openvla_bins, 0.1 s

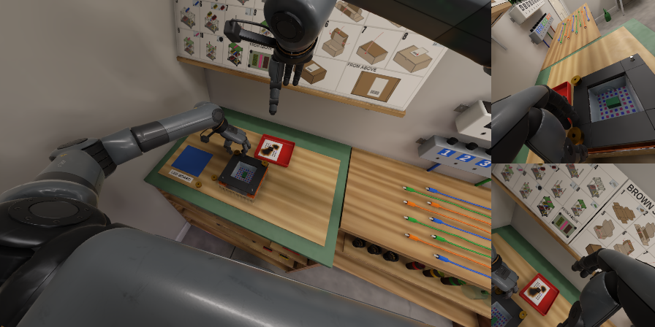R 77 -168 425, 0 56 83, 27 -80 54, 96, tips 17 -13 122, 29 106 123, 6 107 125, -18 107 121. L -37 -49 764, -2 57 82, -100 -4 1, 34, tips 17 -20 123, 26 -71 125, 6 -71 124, -13 -40 61. Base. Head 16 56. Camera 712, 0 -56 -83

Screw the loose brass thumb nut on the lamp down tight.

128 128 128 128 128 128 255 128 128 128 128 128 128 128 128 128 128 128 128 128 128 128 127 110 99 93 128 128 128 128 128 128 128 128 128 128 128 129 128 128 128 128 128
